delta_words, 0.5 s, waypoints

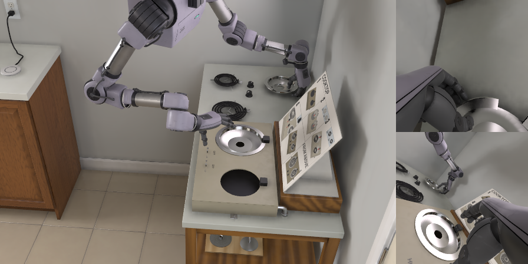R 79 1057 1368, 38 90 19, 71 -42 56, 96, tips 15 -12 123, 26 105 124, 5 106 125, -16 106 122, -40 102 103. L 471 1191 1881, -27 88 40, -50 -48 72, 30, tips 15 -24 124, 22 -69 125, 5 -70 125, -11 -40 66, -27 -38 59. Base. Camera 1219, 1 61 79, 100 -1 0

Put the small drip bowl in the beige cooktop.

R right 0 tipaway 0t500500500i500500500m500500500r500500500l500500500 L left 2 down 5 away 5 tipaway 0 close 15t500493500i498511499m500508500r500500499l500500500 B500500500
